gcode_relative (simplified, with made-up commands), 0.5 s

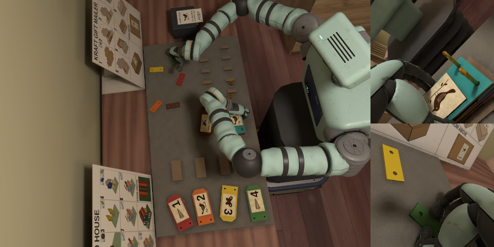R 578 -348 10, 1 -1 -100, 61 -79 2, 11, tips 14 22 90, 15 55 92, 5 36 58. L 362 -29 44, -2 0 -100, 100 1 -2, 56, tips 13 -4 104, 17 -72 105, 4 -73 105. Base. Camera 561 431 1248, 1 -36 -93, -99 11 -5

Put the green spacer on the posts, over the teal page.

T1 G91 G1 X0.0 Y1.2 Z16.6 A0.0 B0.0 C0.2 S0.0
T1 M100 (middle) 0.0 1.1 -3.0
T2 G91 G1 X0.0 Y0.0 Z0.0 A0.0 B0.0 C0.0 S59.3
T2 M100 (thumb) -0.3 11.4 -0.1
T2 M100 (index) -0.2 -7.1 0.1
T2 M100 (middle) -0.1 -4.2 0.2
